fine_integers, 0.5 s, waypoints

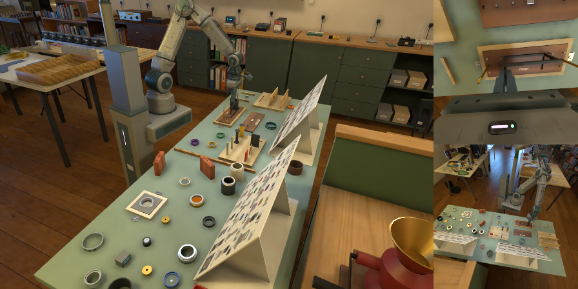R 315 -308 78, 0 -1 -100, -98 -20 0, 4. Base. Camera -871 -1046 680, 68 49 -54, 59 -81 2
31542,-30836,7819,24307,-19825,144,395,0,0,0

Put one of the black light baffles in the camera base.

31540,-30876,7351,24346,-19853,77,0,-2,1,-2
